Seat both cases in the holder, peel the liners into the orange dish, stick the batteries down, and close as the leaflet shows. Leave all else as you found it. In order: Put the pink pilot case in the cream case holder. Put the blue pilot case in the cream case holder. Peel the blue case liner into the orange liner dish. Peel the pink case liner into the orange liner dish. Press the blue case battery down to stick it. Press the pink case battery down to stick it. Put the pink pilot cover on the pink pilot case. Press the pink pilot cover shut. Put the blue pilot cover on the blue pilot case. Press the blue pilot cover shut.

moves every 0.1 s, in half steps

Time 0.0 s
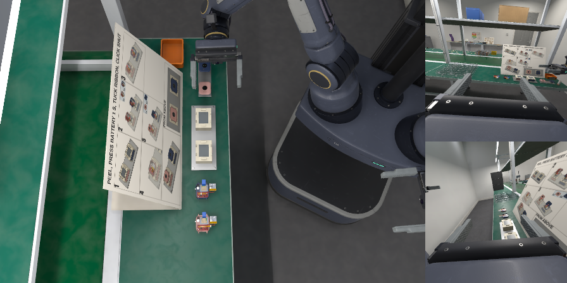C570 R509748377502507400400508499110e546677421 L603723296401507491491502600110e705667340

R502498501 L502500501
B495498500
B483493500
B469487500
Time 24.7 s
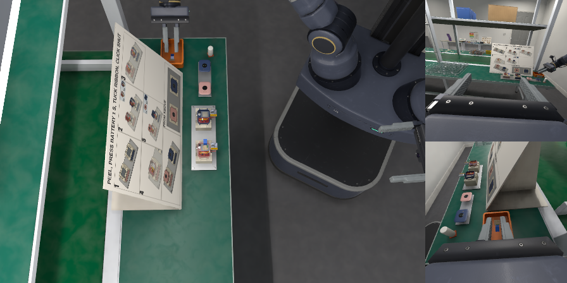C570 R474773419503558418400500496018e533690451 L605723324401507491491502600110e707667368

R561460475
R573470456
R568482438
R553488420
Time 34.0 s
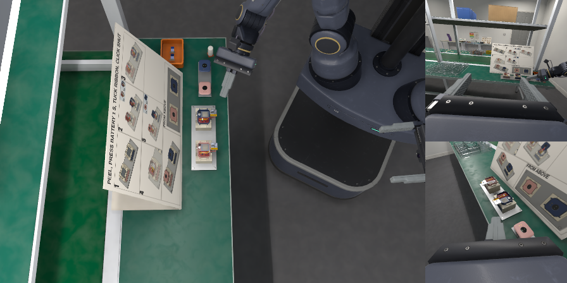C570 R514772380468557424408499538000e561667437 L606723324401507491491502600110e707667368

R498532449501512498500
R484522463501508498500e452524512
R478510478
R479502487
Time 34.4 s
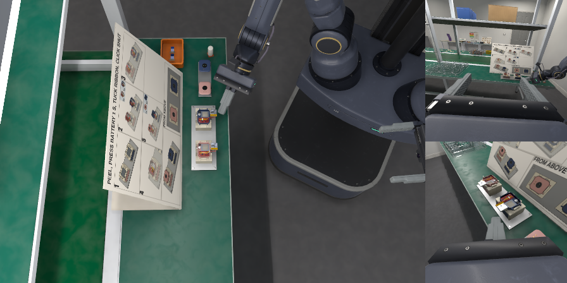C570 R512778371464558427410500544000e551672439 L606723324401507491491502600110e707667368

R487496494
hold
hold
hold
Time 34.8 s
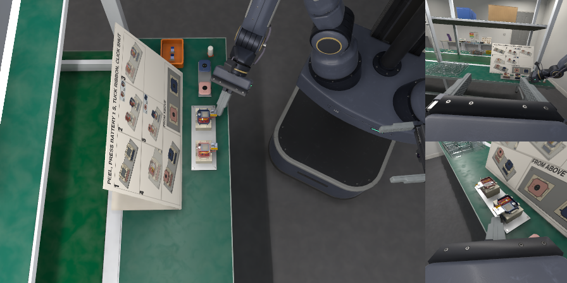C570 R510778370464558427410500544000e550673439 L606723324401507491491502600110e707667368

R504492501
R508484501
R506476500
R503474499
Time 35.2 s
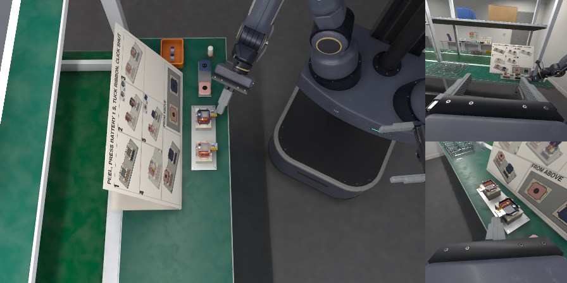C570 R511774370464558427410500544000e555670438 L606723324401507491491502600110e707667368

R496476499
R490478499
R484488499
R484500497
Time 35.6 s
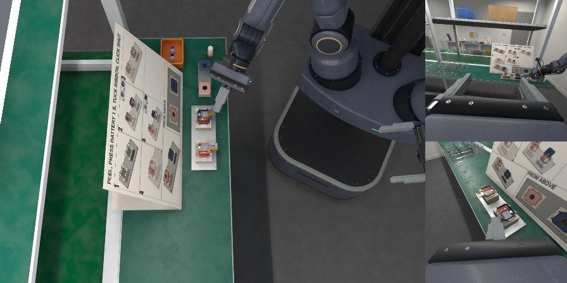C570 R508771369464558427410500544000e558669437 L606723324401507491491502600110e707667368

R488502498
hold
hold
hold
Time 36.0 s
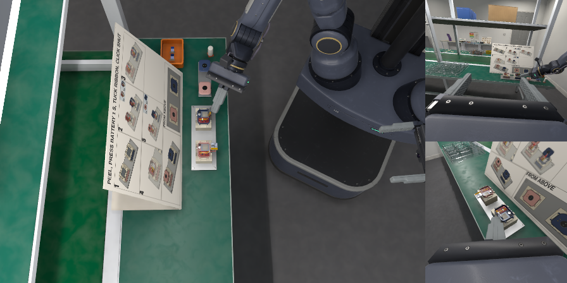C570 R507771369464558427410500544000e557669437 L606723324401507491491502600110e707667368

R504484499
R503472499
R490476497
R475488494
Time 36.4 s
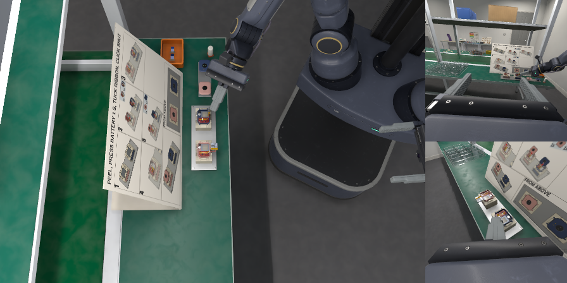C570 R506767369464558427410500544000e561667436 L606723324401507491491502600110e707667368

R467498491
R471508491
R483514494
R494518498
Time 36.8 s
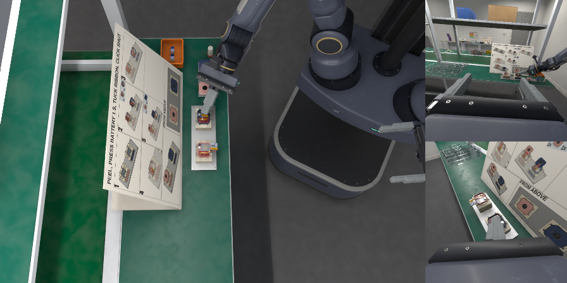C570 R500769367464558427410500544000e555670438 L606723324401507491491502600110e707667368

R499520502
R501518503
R503514503
R501514503503502499500
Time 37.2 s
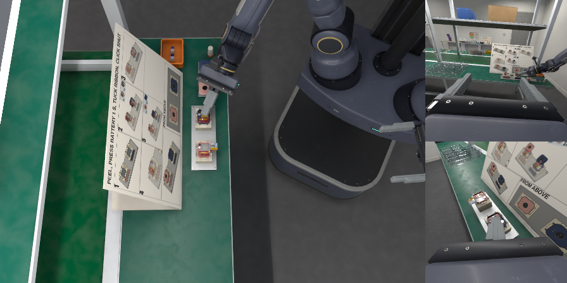C570 R500771367463556426410499544000e552671438 L606723324401507491491502600110e707667368

hold
hold
hold
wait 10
R505494504
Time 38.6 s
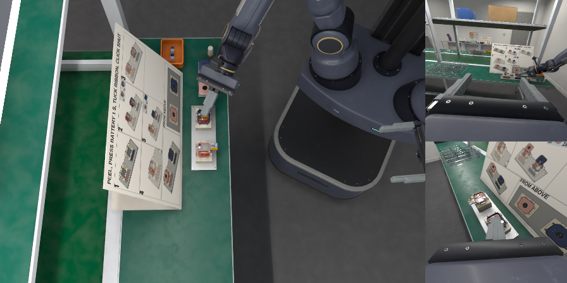C570 R500771367463556426410499544000e552672438 L606723324401507491491502600110e707667368

R513478500
R542474482
R569486468
R567506454
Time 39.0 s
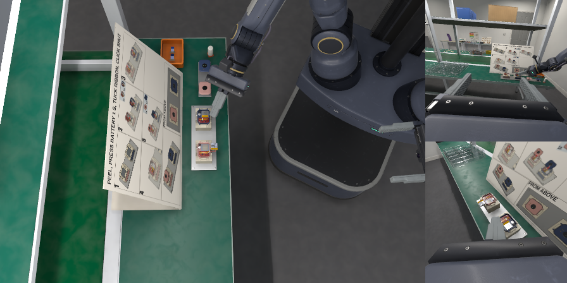C570 R509767363463557427411500545000e560668436 L606723324401507491491502600110e707667368

R549524445500498500500
R527540442
R508546442
R492538453
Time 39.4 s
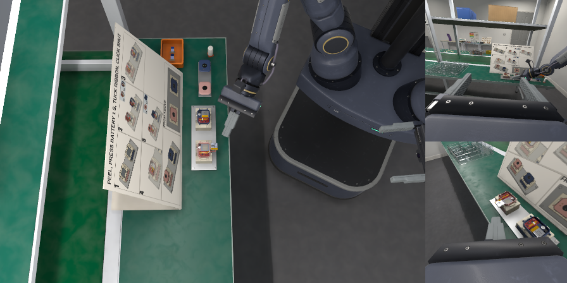C570 R515775350464557426410500544000e546674433 L606723324401507491491502600110e707667368

R483522467e462522467
R478508482e485508476
R480500489e494504487
R489498496
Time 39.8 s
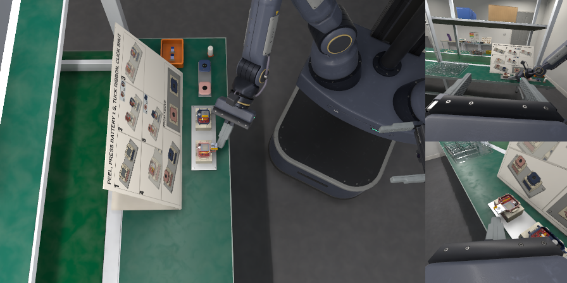C570 R511778345464557427410500544000e540677428 L606723324401507491491502600110e707667368

hold
hold
hold
R506490502500502500500
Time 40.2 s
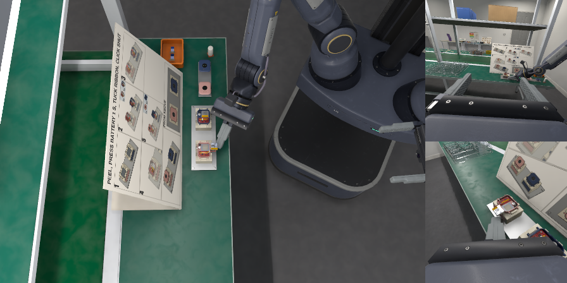C570 R511778345464557427410500544000e540677428 L606723324401507491491502600110e707667368

R508482501
R508476501500502500500
R504474499e527482500
R496474499e525484502
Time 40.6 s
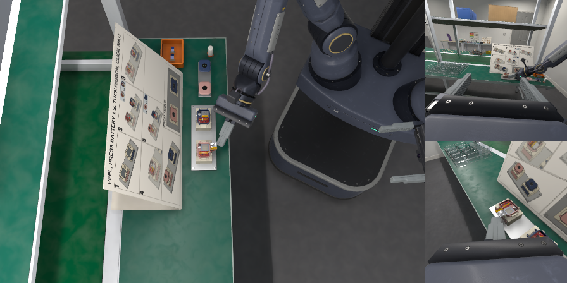C570 R512773345463558427411500545000e545674429 L606723324401507491491502600110e707667368

R488478498e515492507
R484490499
R484498499
R490502499
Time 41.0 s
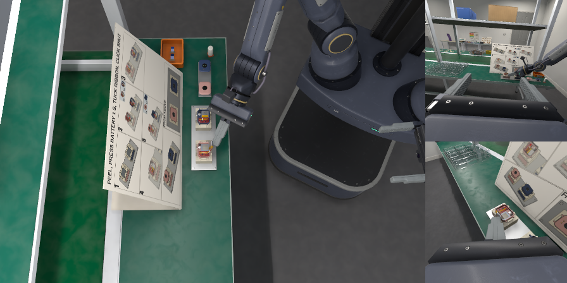C570 R508771344463558427411500545000e546673429 L606723324401507491491502600110e707667368

hold
hold
hold
R502486501
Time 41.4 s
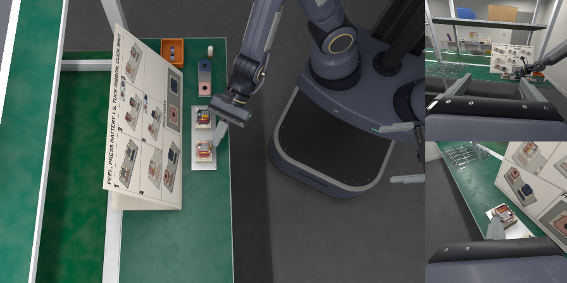C570 R508771344463558427411500545000e546674429 L606723324401507491491502600110e707667368

R501472498
R489474496
R477486495
R471500493
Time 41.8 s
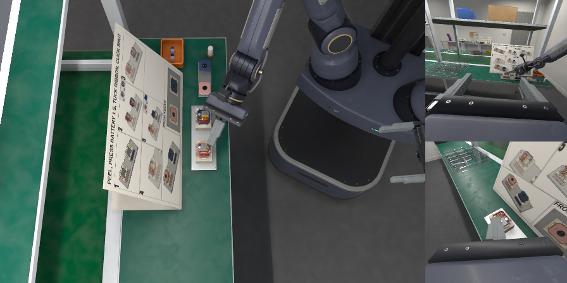C570 R505767343463558427411500545000e548673431 L606723324401507491491502600110e707667368

R471508493
R480514496
R494518500
R500518500
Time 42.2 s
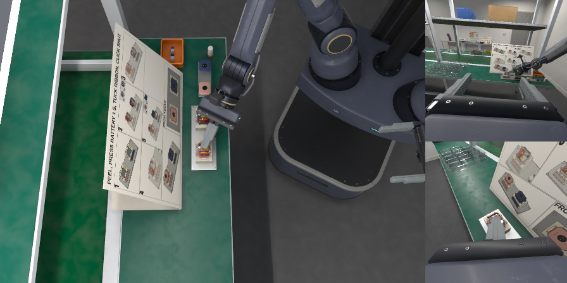C570 R501771342463558427411500545000e543675429 L606723324401507491491502600110e707667368

R502518501
R501514503
hold
hold
hold
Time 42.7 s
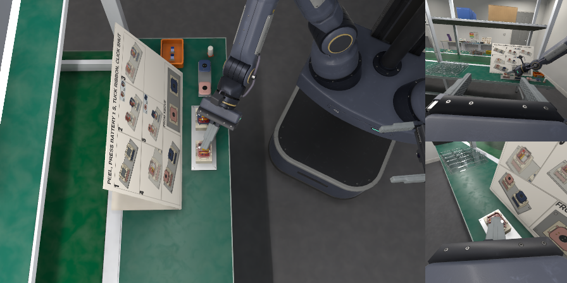C570 R501771342462556426411499545000e542676428 L606723324401507491491502600110e707667368

hold
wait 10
R503498503
R508484502
R520482502
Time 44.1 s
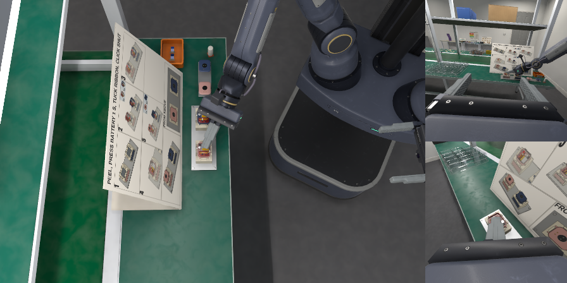C570 R502769342463557427411500545000e544675429 L606723324401507491491502600110e707667368

R533492502
R536500499
R532504493
R519504485
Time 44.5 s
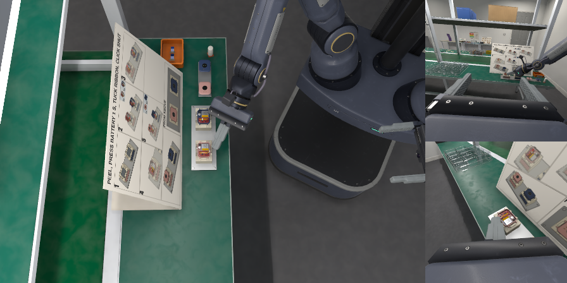C570 R509769341463557427411500545000e547673428 L606723324401507491491502600110e707667368

R504504480e497502478
R486498485e497502482
R475492494e498500493
R470494501e495502496
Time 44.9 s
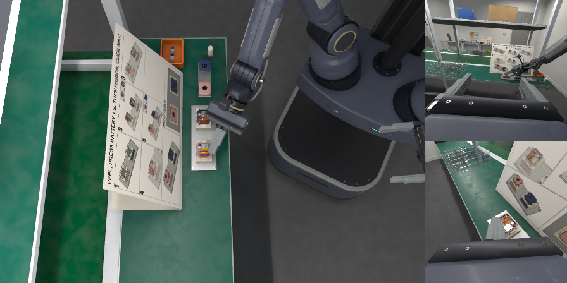C570 R505769338463558427411500545000e547673425 L606723324401507491491502600110e707667368

R472498502
R473502500
R477502499
R487504500
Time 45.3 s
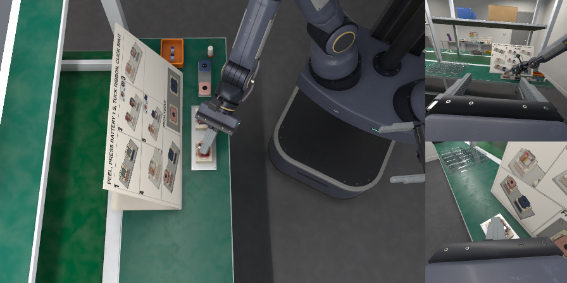C570 R500769338463558427411500545000e544675424 L606723324401507491491502600110e707667368

R496506501
hold
R501498503
R504484508500496500500
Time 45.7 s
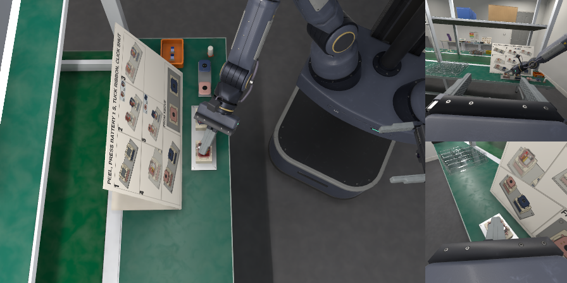C570 R500770338463558427411500545000e543675424 L606723324401507491491502600110e707667368

R507472517500490500500
R505476535499488502500
R505486550499486502500
R504492552500486500500
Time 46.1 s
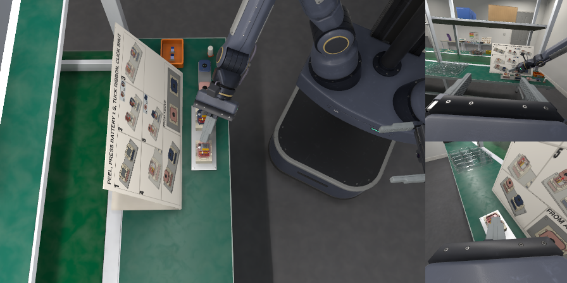C570 R500766346470557424407499536000e546674434 L606723324401507491491502600110e707667368

R504496541501490498500
R504498527500492500500
R502500513500496500500
hold
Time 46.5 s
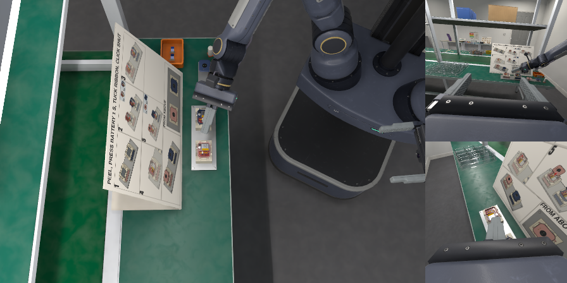C570 R501766351474558423405500532000e549673436 L606723324401507491491502600110e707667368

hold
hold
R500498521500496500540
R498498546500490500540
R497498575502482501540
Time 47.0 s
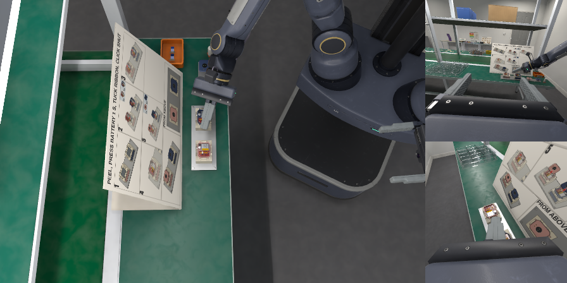C570 R500765356476558422404500529000e551672437 L606723324401507491491502600110e707667368

R496498589502478501540
R497504600503476499537
R500510599503476499500
R500520597503476499500
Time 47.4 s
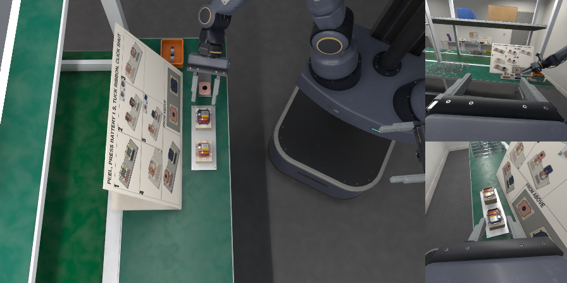C570 R500766376490559420401499512048e553671438 L606723324401507491491502600110e707667368

R504526592503476499500
R504526571502482501500
R504518546502488501500
R503508524
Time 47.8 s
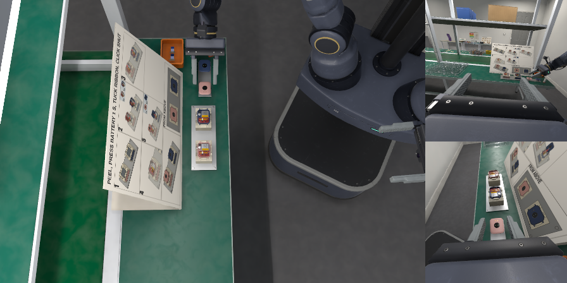C570 R500771392501560420400500498048e548674441 L606723324401507491491502600110e707667368

R502502507500498500500
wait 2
R500498500
hold
R500498500
hold
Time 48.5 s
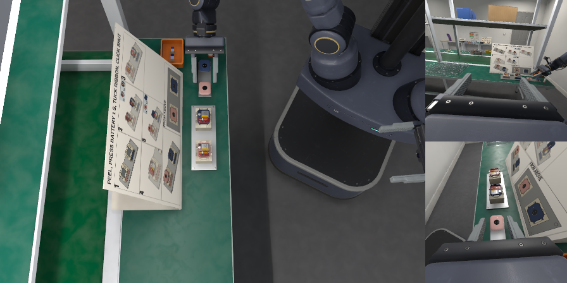C570 R500772393502560420400500497048e547675441 L606723324401507491491502600110e707667368

R500498500
hold
hold
R502510492
R502520486e486512510
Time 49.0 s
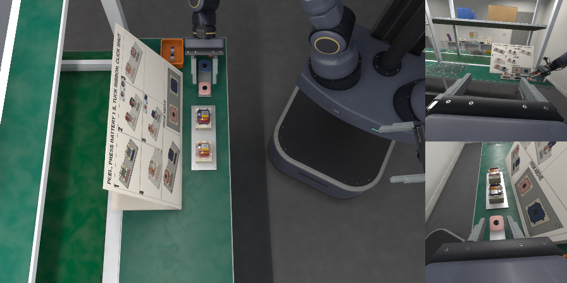C570 R500773392502560420400500497048e547675441 L606723324401507491491502600110e707667368

R502520486
R501516492
R501508496
hold
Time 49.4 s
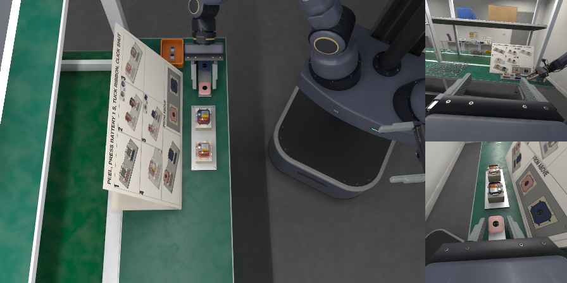C570 R500776390502560420400500497048e544677443 L606723324401507491491502600110e707667368

hold
hold
R502498501500498500483
hold
R502500501500500500500
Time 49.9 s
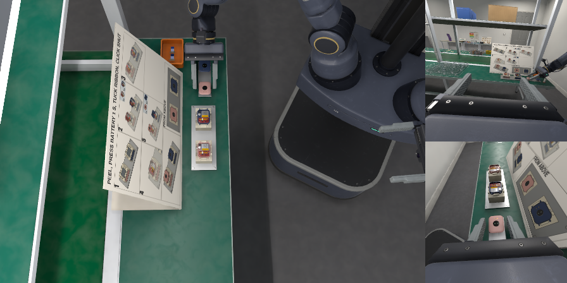C570 R500776390503560420400500496046e544677443 L606723324401507491491502600110e707667368

hold
hold
hold
R500494500
R501474498500500500494
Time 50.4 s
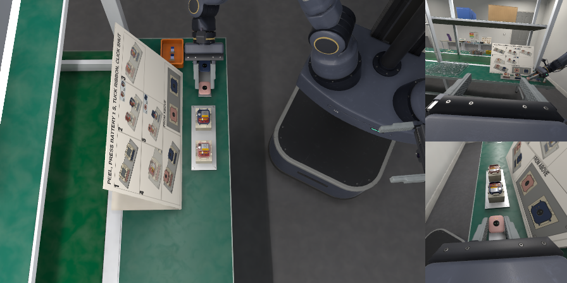C570 R500776390503560420400500497035e544677443 L606723324401507491491502600110e707667368

R502456492
R503454465
R502462435
R501478412
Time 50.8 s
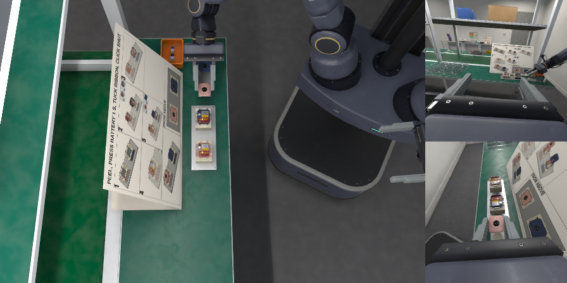C570 R500767383503561421400500497035e549673440 L606723324401507491491502600110e707667368

R501492399500502500500
R502498396
R504500398
R501500418
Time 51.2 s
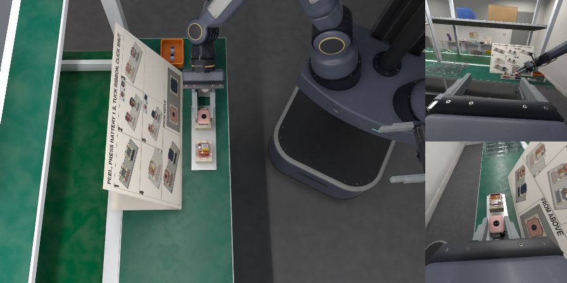C570 R500767360503561421400500497035e545675437 L606723324401507491491502600110e707667368

R501500446499502502500
R502498473
hold
hold
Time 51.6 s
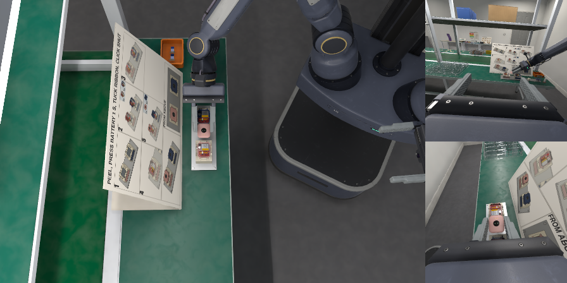C570 R500767352501561420400500498035e543677435 L606723324401507491491502600110e707667368

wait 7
R501500503
hold
hold
R502498501
R503498499
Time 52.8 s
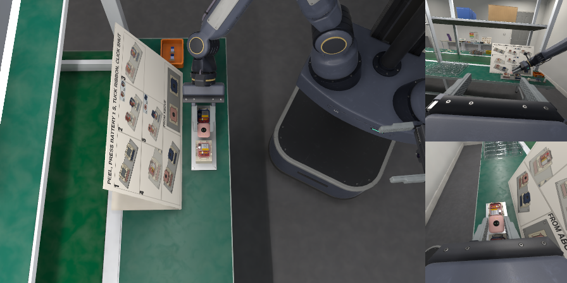C570 R500767353501561420400500498035e543677435 L606723324401507491491502600110e707667368

R503500484
R502502469
R501502458
R502502456
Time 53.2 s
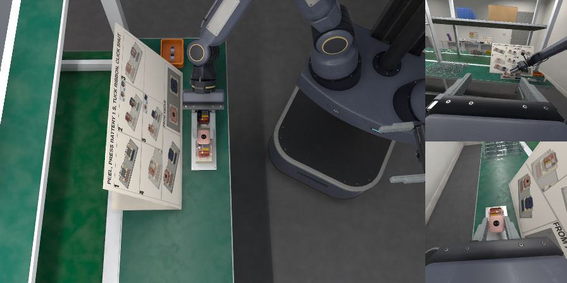C570 R500768347502561421400500498035e540678433 L606723324401507491491502600110e707667368

R504502461
R504502468
R501506484e485512499
R501508496
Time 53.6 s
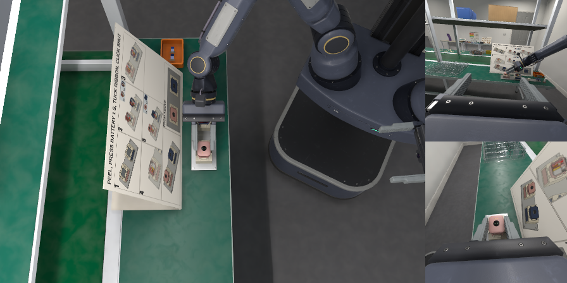C570 R501769340502561421400500498035e536681431 L606723324401507491491502600110e707667368

R501506503
hold
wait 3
R502498501500500500513
hold
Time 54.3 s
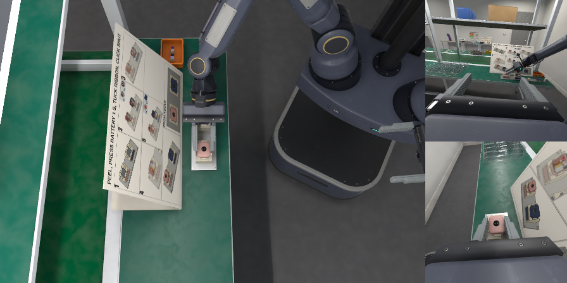C570 R501770340501561420400500498035e536681432 L606723324401507491491502600110e707667368

hold
hold
hold
hold
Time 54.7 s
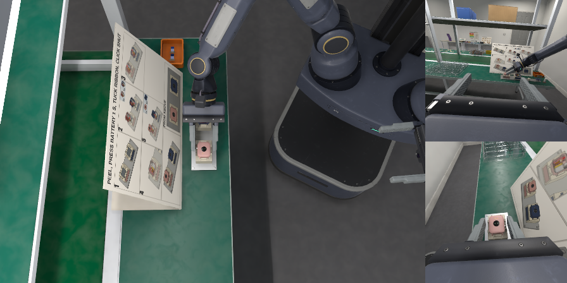C570 R501770340502561420400500498048e536681432 L606723324401507491491502600110e707667368

R506492502
R516484501
R529482501
R535490501
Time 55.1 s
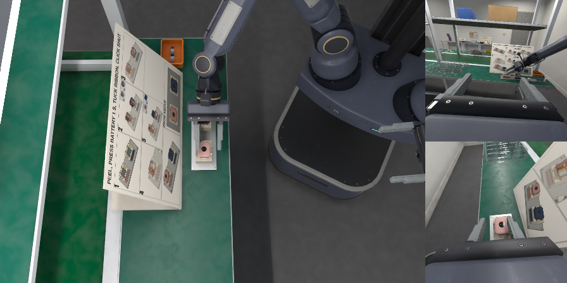C570 R505767340502561420400500498048e538679432 L606723324401507491491502600110e707667368

R531496502
R516500501
hold
hold
R502498501
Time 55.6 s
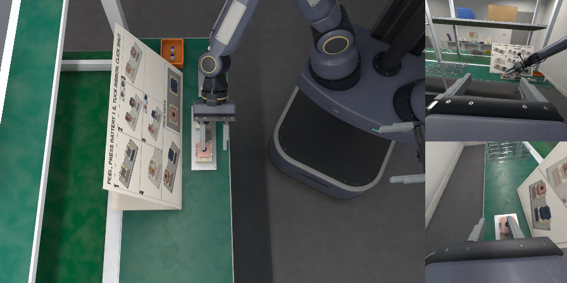C570 R508767340501561420400500498048e540678433 L606723324401507491491502600110e707667368

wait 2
R502504501
R502510501
R501514503
R501516503
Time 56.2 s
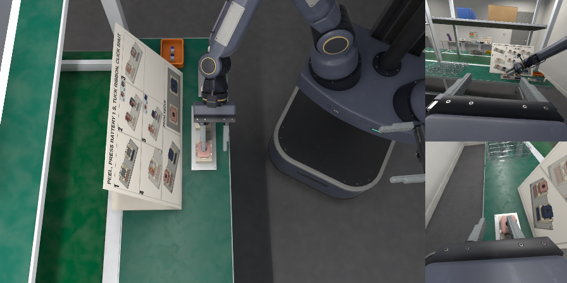C570 R508769339502560420400500498048e539679433 L606723324401507491491502600110e707667368

R501520503
R501526503
hold
R501524504
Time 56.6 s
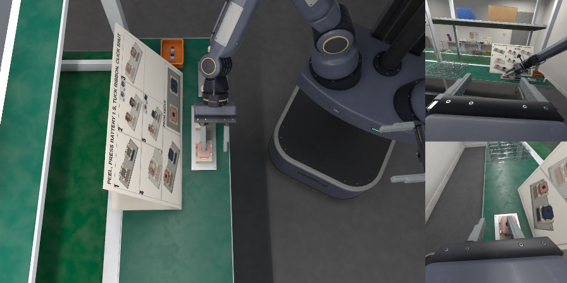C570 R508770339500559419400497497048e537680433 L606723324401507491491502600110e707667368

hold
hold
hold
R501506503
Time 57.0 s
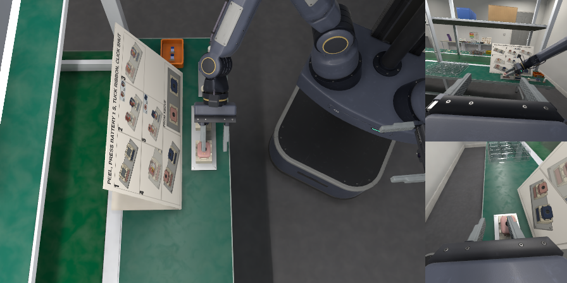C570 R508770340500559419400497498048e537680433 L606723324401507491491502600110e707667368

R502490507
R501476517
R498470533503498497500
R489482561504498499500
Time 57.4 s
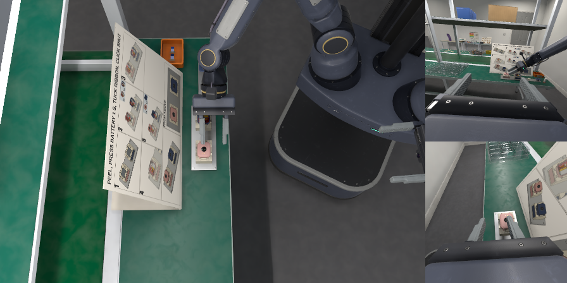C570 R508766343502561421400500497048e543676434 L606723324401507491491502600110e707667368

R481494584506500500500
R480498594506500500500
R477500596504500499500
R478502594504500499500
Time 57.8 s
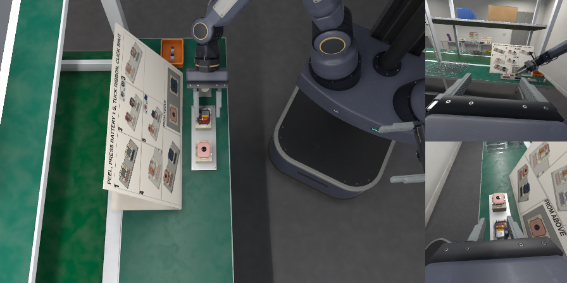C570 R503765363502564423400500498048e550673437 L606723324401507491491502600110e707667368

R481504599506500500500
R488508595506498500500
R493512599506500500500
R498514596506500502500
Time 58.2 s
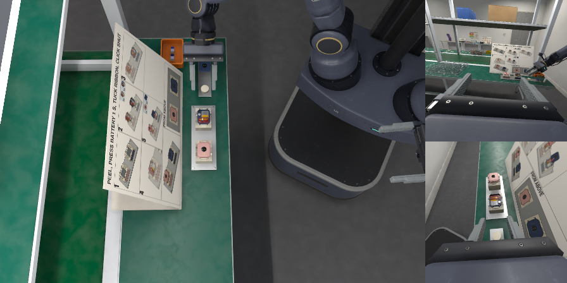C570 R500767387502568426400500498048e552672438 L606723324401507491491502600110e707667368

R501516595504498501500
R500518597504498499500
R501518593506500500500
R502512572
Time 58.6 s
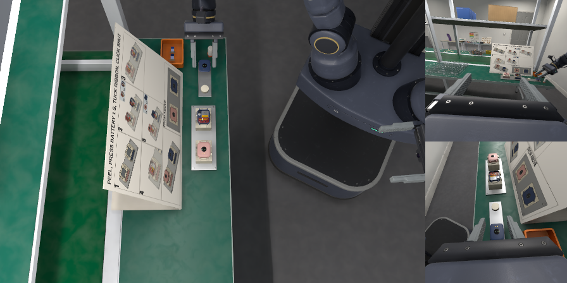C570 R500771408502570429400499497048e551672440 L606723324401507491491502600110e707667368

R501508549503500499500
R501506523
hold
hold
hold
